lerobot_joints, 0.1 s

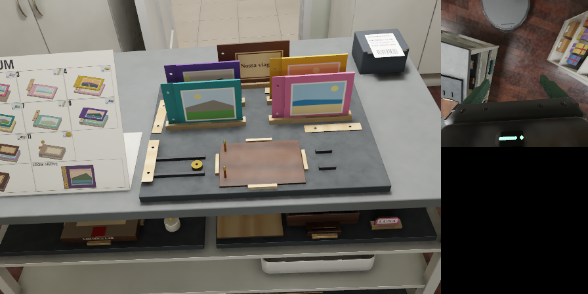R joints -16 20 81 0 80 16, 504 56 1163, 0 0 -100, 0 100 0, 110. Torso joints 497. Base. Camera 1088 160 1586, -21 -70 -69, -93 36 -8
{"j1.pos": -15.6, "j2.pos": 19.7, "j3.pos": 80.5, "j4.pos": 0.0, "j5.pos": 79.8, "j6.pos": 15.6, "grip.pos": 100, "t1.pos": 497.2, "forward.pos": 0.0, "left.pos": 0.0, "turn_left.pos": 0.0}

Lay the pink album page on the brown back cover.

{"j1.pos": -15.6, "j2.pos": 19.7, "j3.pos": 80.5, "j4.pos": 0.0, "j5.pos": 79.8, "j6.pos": 15.6, "grip.pos": 100, "t1.pos": 497.2, "forward.pos": 15.9, "left.pos": 23.9, "turn_left.pos": -3.2}
